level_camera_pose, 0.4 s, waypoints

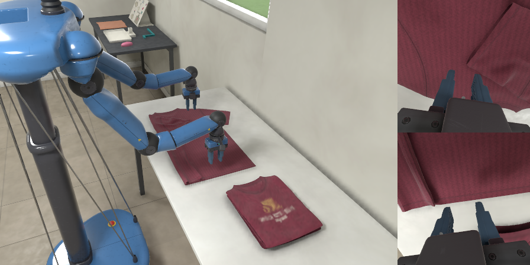R 93 953 1171, 0 100 0, 91 0 41, 39. L -31 951 1657, 0 100 0, -97 0 -24, 30. Base. Camera 1050, 1 56 83, 100 -2 0
R523738543500600500591500541039 L492738664500600500403500476030 B500500500

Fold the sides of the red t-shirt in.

B505500495
